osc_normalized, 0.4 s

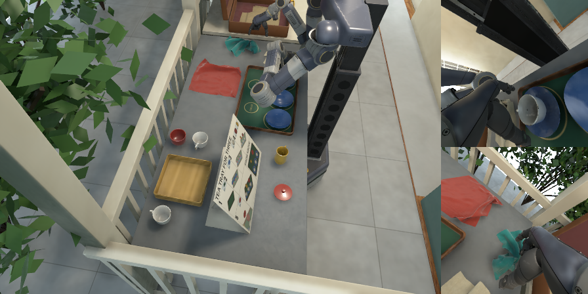R 362 -286 152, 0 0 -100, 100 -1 0, 62, tips 15 -6 124, 15 99 125, 6 44 74, -10 40 66, -21 39 60. L 178 -51 111, 13 -32 -94, 93 38 0, 96, tips 15 12 123, 24 -105 124, 7 -106 126, -10 -40 66, -22 -39 60. Base. Camera 323 1336 1270, 9 -56 -82, -99 -16 0

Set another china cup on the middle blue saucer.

[0.000, 0.000, 0.000, 0.000, 0.000, 0.000, -0.28, 0.000, 0.000, 0.000, 0.000, 0.000, 0.000, 0.000, 0.000, 0.000, 0.000, 0.000, 0.000, 0.000, 0.000, 0.000, -0.002, -0.002, 0.014, 0.000, 0.000, 0.000, -1.00, 0.000, 0.000, 0.000, 0.000, 0.000, 0.000, 0.000, 0.000, 0.000, 0.000, 0.000, 0.000, 0.000, 0.000, 0.000, 0.000, 0.000, 0.000]
